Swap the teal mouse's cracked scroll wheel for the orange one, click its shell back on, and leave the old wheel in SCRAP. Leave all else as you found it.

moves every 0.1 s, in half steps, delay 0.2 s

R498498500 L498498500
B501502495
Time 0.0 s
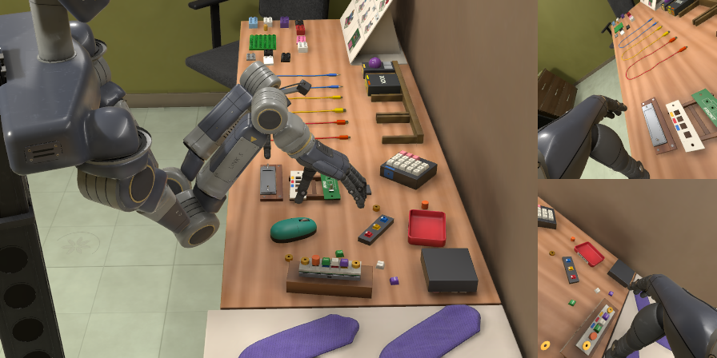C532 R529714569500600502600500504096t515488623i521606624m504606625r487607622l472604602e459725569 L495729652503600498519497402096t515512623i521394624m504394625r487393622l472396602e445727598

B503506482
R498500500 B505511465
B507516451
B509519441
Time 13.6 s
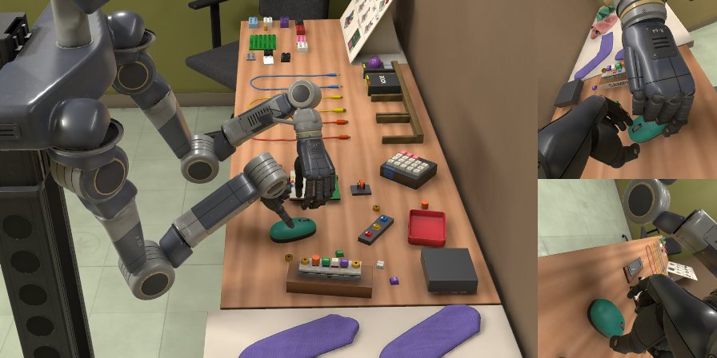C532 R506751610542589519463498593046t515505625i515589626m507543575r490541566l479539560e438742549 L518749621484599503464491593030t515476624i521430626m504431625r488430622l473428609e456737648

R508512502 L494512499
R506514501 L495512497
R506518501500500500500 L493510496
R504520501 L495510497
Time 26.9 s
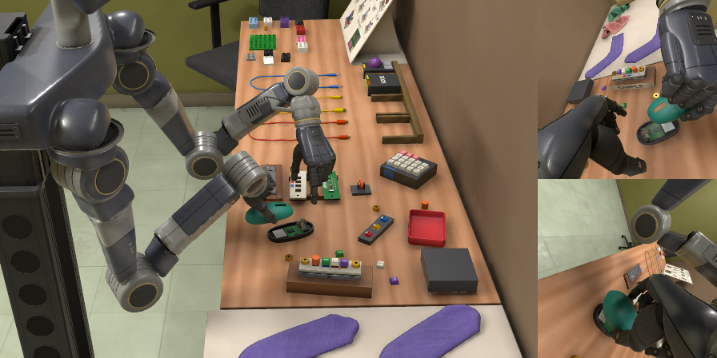C532 R496746603546587519464499593031t515515625i515578625m507545563r490543556l478542551e432744542 L518741621483599499453493588051t515497625i515405626m506456574r490460566l479461560e458736649

R472504459496502497500t501519497i502481497 L492512500487442501500t500487500i500511500
R481504476496500497500 L492512500490442500500i500510500
R490502488 L490514500490442498500t500498500i500511500
Ri502482497 L490514500488442498500t500499500i500505500
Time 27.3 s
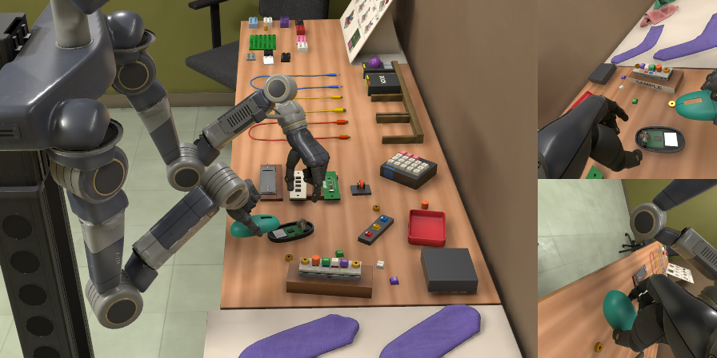C532 R489746593549586516465502594031t515515624i515578625m507545563r490543556l478542551e424746532 L517743620486598483421499562032t515483625i515417626m506456574r490460566l479461560e446742645

L490512498489442496500t500501500
L488512498491440492500t500494499i500506499m500500499r500500499l500500499
L488514498491440492500t500500499i499502500m501500500r500501500l500501500
L488514498491442492500t500495499i500507499m500500499r500500499l500500499
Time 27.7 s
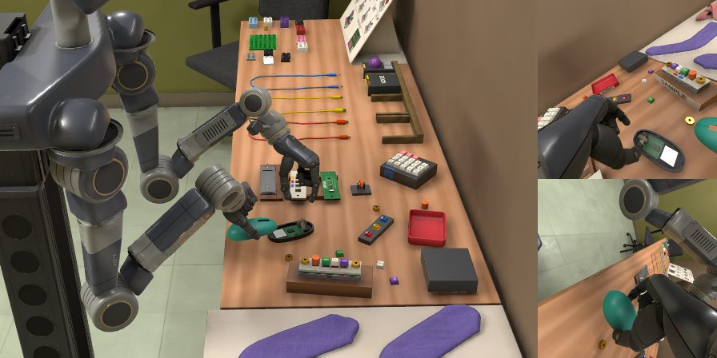C532 R488747591549586515465504593031t515515624i515578625m507545563r490543556l478542551e422746531 L516746620498596471402504521024t515480625i516426626m506456574r490460566l479461560e431745638

L489512496491448492500t500501500i500499500m500500501r500500501l500500501
L491508496493456494500i500499500
L494506499495468497500
L496504499496480497500
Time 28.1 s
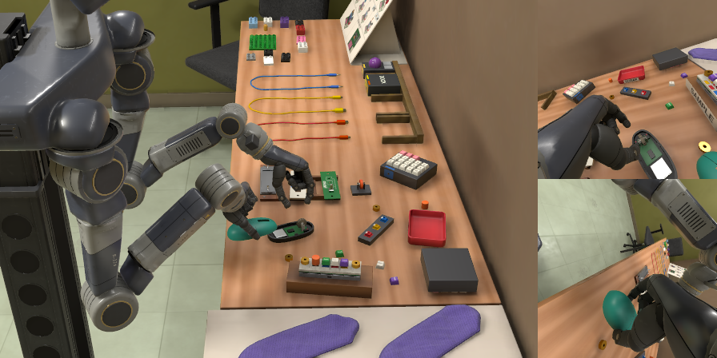C532 R488747591549586515465504593031t515515624i515578625m507545563r490543556l478542551e422746531 L514749619517593468403510477018t515476624i515431625m506457573r490460566l478461559e413745634

hold
Lr500500499
Rt502518497 L498500500
hold
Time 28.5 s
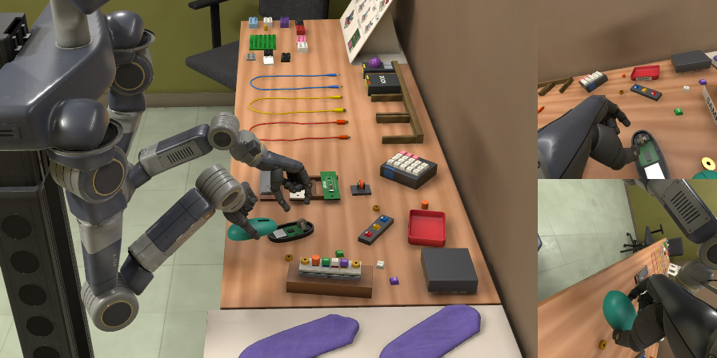C532 R488747591549586515465504593031t515515624i515578625m507545563r490543556l478542551e423746531 L514750619525592469409511461020t515478624i515428626m506457574r490460567l478461560e409744633

hold
hold
hold
hold
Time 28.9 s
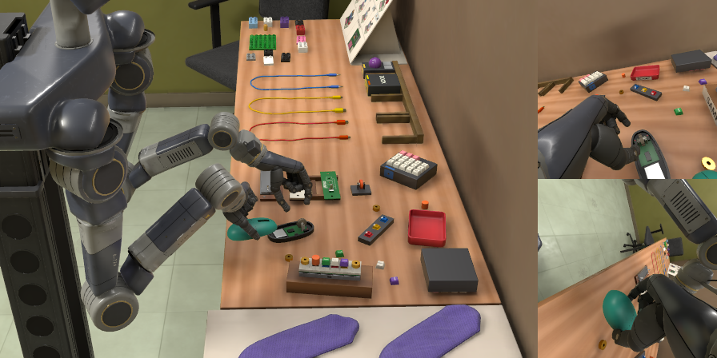C532 R488747591549586515465504593031t516515624i515578625m507545563r490543556l478542551e423746531 L514750619524592469409511461020t515478624i515428626m506457574r490460566l478461560e409744633

L500504498
L503510496500498500500
L504518493
L504524491
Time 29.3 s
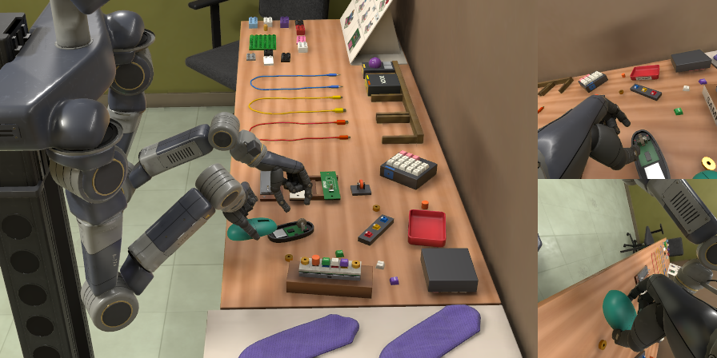C532 R488747591549586515465504593031t516515624i515578625m507545563r490543556l478542551e423746531 L514751619524592469409511461020t515478624i515428626m506457574r490460566l478461560e409744633

L506528491502500498500
L508528491
L506522491
L503516495t500497500i500505500
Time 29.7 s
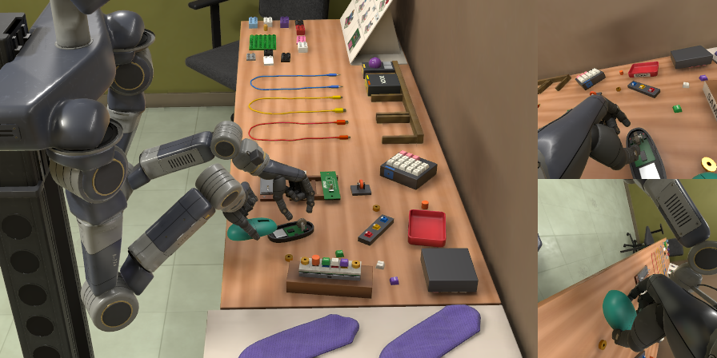C532 R488747591549586515465504593031t516515624i515578625m507545563r490543556l478542551e423746531 L515756618525592470409511460020t515478624i515428626m506457574r490460566l478461560e408744633

L501510496t500489500i500512500
L498506498i500512500
Lt500491500i500506499
Lt500500499i500504499
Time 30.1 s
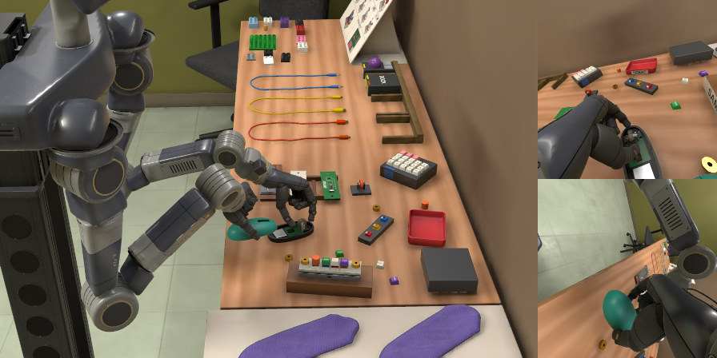C532 R488747591549586515465504593031t516515624i515578625m507545563r490543556l478542551e423746531 L517760616525592470409512460015t515475624i515432626m506457574r490460566l478461560e407744634

Lt500496498i501508497m500500498r500500499l501500498
Lt501492497i502512496m500500497r500500497l501500497
L498494500t501489497i502512496m500500497
L498488500t501488497i501510497m500500497r500500497l501500497
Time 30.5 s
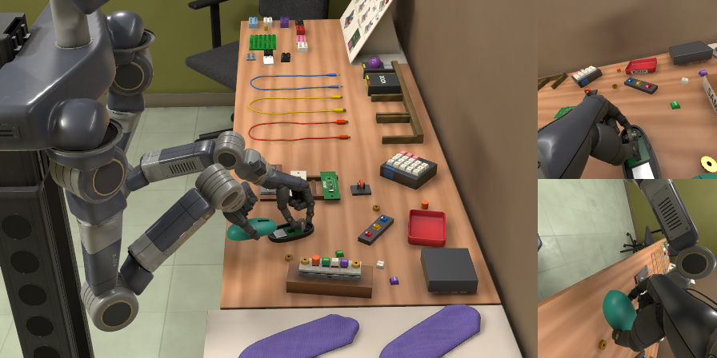C532 R488747591549586515465504593031t516515624i515578625m507545563r490543556l478542551e423746531 L517760616525592470409512460010t515472624i515437626m506456574r490460566l479461560e407744633

L500478498m500500497r500500497
L502470498m500500497l501500498
L515462499m500500497r500500497l500500498
L529456498500498500500
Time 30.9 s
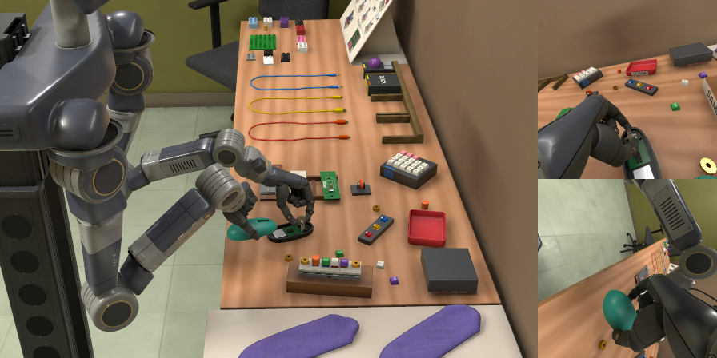C532 R488747591549586515465504593031t516515624i515578625m507545563r490543556l478542551e423746531 L517758616525592470409512460009t515472624i515438625m506456570r490460562l479461556e408744634

L553456499m500500497r500500497l500500498
L574462499
L588474498500498500500m500500497r499499498l500499498
L599484496
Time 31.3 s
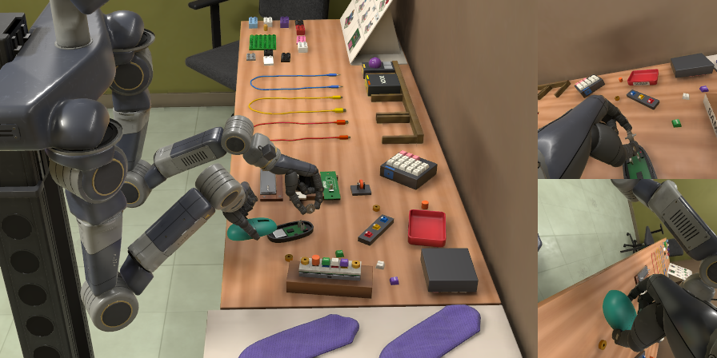C532 R488747591549586515465504593031t516515624i515578625m507545563r490543556l478542551e423746531 L524749616525592470409512459009t515471624i515438625m506456567r491460559l479461554e421746636

L603490497500498500500m500500497
L605496497500496500500m500499498r500499499l500499499
L605498497e588466510
L605498497500498498500e584460507
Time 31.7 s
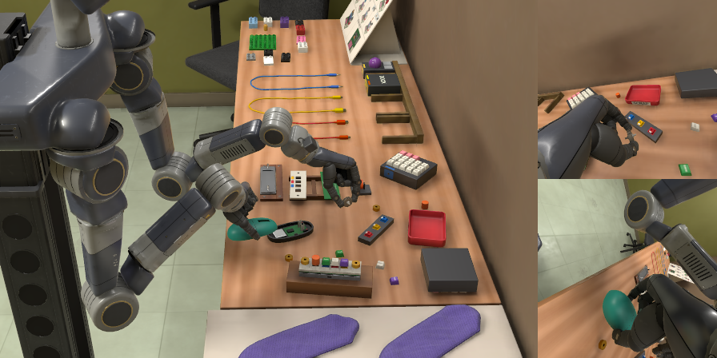C532 R488747591549586515465504593031t516515624i515578625m507545563r490543556l478542551e423746531 L546745615525592471410511458009t515471624i515438625m506456564r490459557l479460552e445743639

L602502499500496498500r500498499l500499499e577456502
L599508496
L589516496
L576524498498498498500
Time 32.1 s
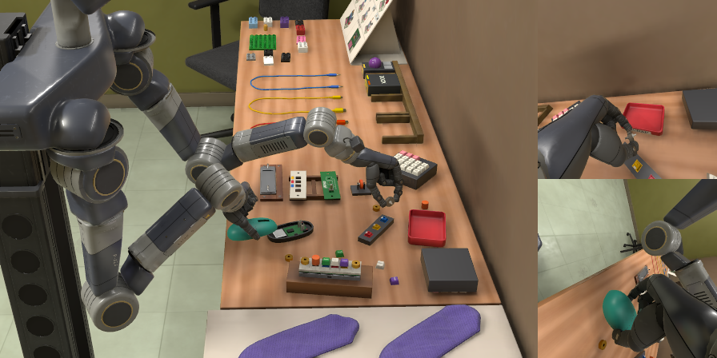C532 R488747591549586515465504593031t516515624i515578625m507545563r490543556l478542551e422746531 L569746614525593471411510456010t515471624i515438625m506455563r490458556l478459551e464734640

L557530500
L537530500500498498500
L518524500
L506518501
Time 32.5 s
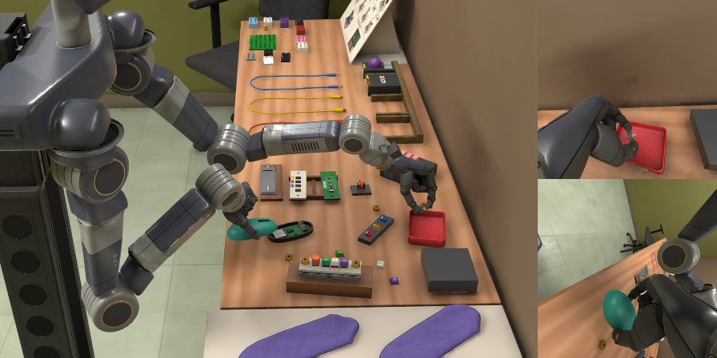C532 R488747591549586515465504593031t516515624i515578625m507545563r490543556l478542551e422746531 L587750614525592471411510455010t515471624i515438625m506455563r490457556l478458551e476724638

hold
L496502499500500498500
hold
hold
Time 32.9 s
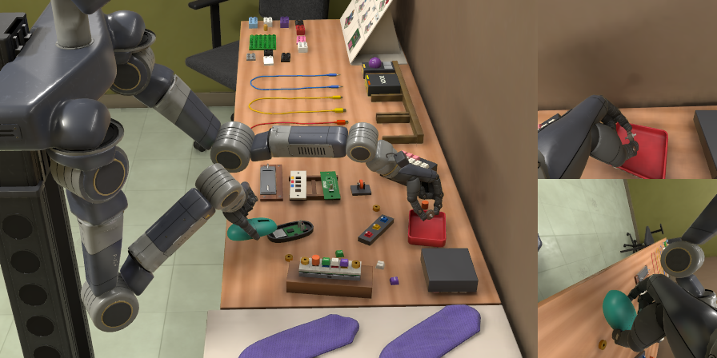C532 R488747591549586515465504593031t516515624i515578625m507545563r490543556l478542551e422746531 L590754614526592472412511454010t515471624i515438625m506455563r490457556l478458551e477723637

hold
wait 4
L498504502
L498510502
L498516500
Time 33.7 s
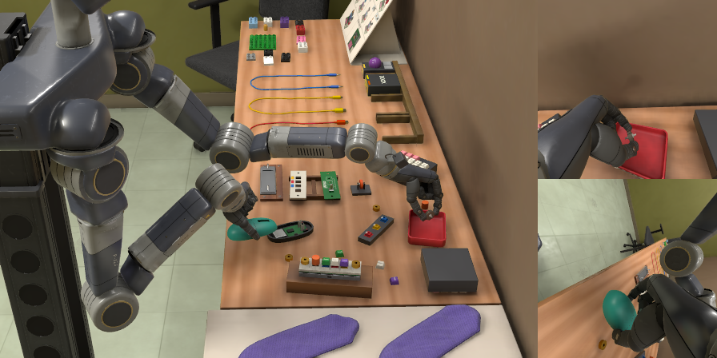C532 R488747591549586515465504593031t516515624i515578625m507545563r490543556l478542551e422746531 L590755614527592472412512455010t515471624i515438625m506455563r490457556l478458551e477723637

L498522500
L498524500
L498520500t501491498i501507498
L498512500t500497499i500502499
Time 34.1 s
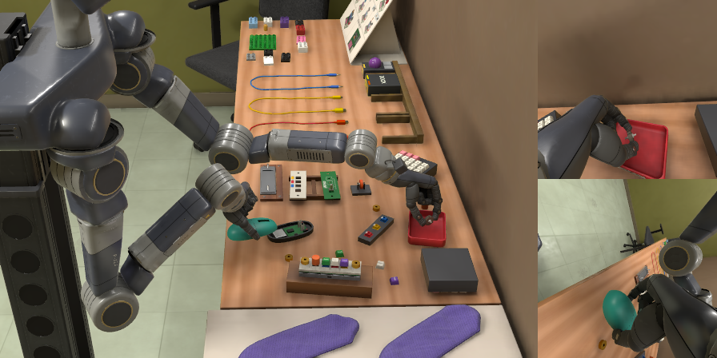C532 R488747591549586515465504593031t516515624i515578625m507545563r490543556l478542551e422746531 L590759614527592472412511454010t515471624i515438625m506455563r490457556l478458551e476724637

L498506500t500501500i500499500
Lt500502500i500498500
Lt500503500i500497500
L498494500t500504500i500496500
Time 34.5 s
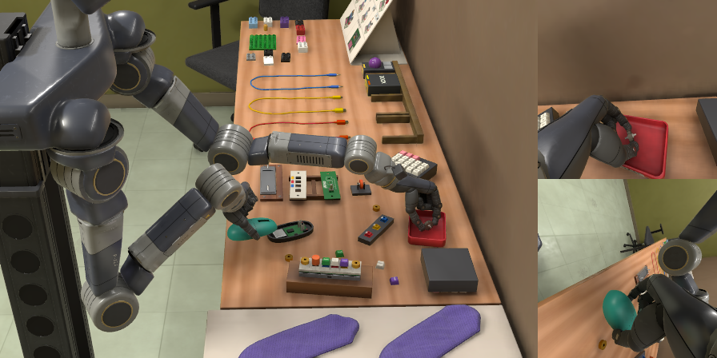C532 R488747591549586515465504593031t516515624i515578625m507545563r490543556l478542551e422746531 L590762614527592472412512455012t515473624i515437625m506455563r490457556l478458551e476724637

L498488500t500505500i500493500m500502503r500502504l500502504
L498478500m500502507r500501504l500501503
L496468501498498500500m500501509r500502507l501502506
L485458511498492500500
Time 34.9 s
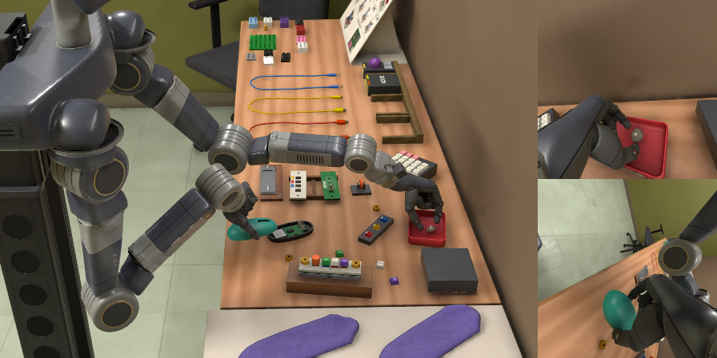C532 R488747591549586515465504593031t516515624i515578625m507545563r490543556l478542551e422746531 L590760614527592472412512455018t515477624i515431625m507456564r490458558l478459552e476724637

L475452521498482500500i500499500m500499505r500500504l500500503
L460452535496470497500r500500502l500500502
L447458546496460497500r500500502l500500502
L440470555495454495500l501501502
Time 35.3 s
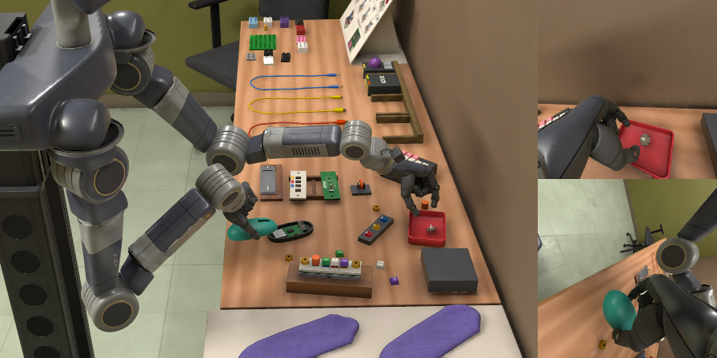C532 R488747591549586515465503593031t516515624i515578625m507545563r490543556l478542551e422746531 L586751617530591473417511446021t514478624i515428625m507456573r490459564l478460557e475726637

L434482560495450495500r500500502
L432494561497446495500
L432498559497446493500
L432502559497446493500
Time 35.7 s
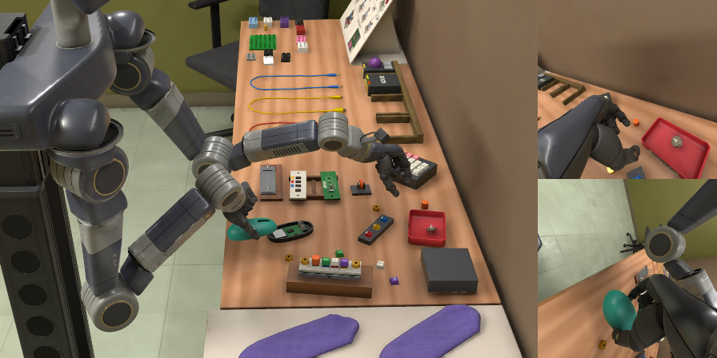C532 R488747591549586515465504593031t516515624i515578625m507545563r490543556l478542551e422746531 L573745630542589482442511419022t514478624i515428625m507456574r490459566l479461559e466732637

L434504560497448495500e475514503
L437510558497450495500
L440516555497450493500
L449522547499458494500
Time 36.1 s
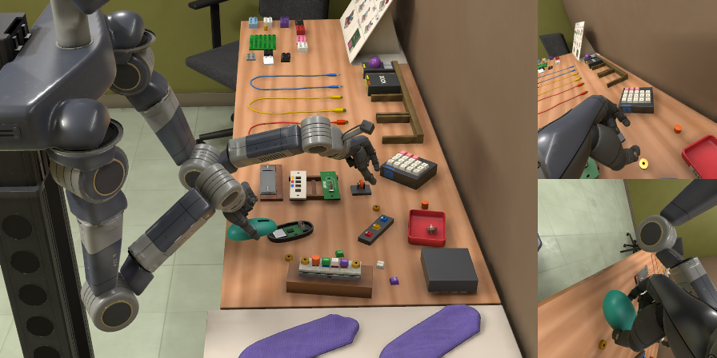C532 R488747591549586515465503593031t516515624i515578625m507545563r490543556l478542551e422746531 L559746644550586499479511403022t514478624i515428625m507456574r490459566l479461559e459737637

L462524535501468496500
L477520524500478498500
L487512514500488500500
hold
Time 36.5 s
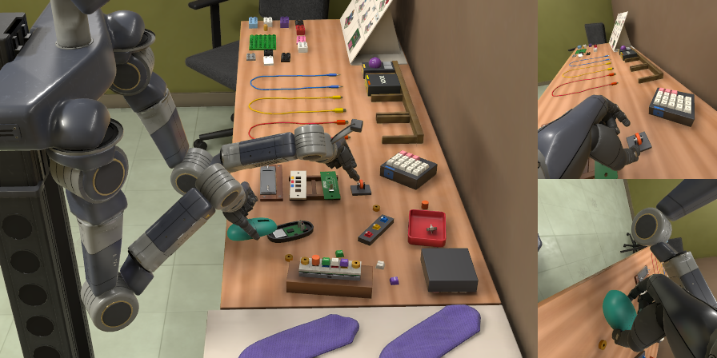C532 R488747591549586515465504593031t516515624i515578625m507545563r490543556l478542551e422746531 L550750655552584513508510401022t514478624i515428625m507456574r490459566l479461559e454739636

hold
L498500500
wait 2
L502504500
L504508501500500498500
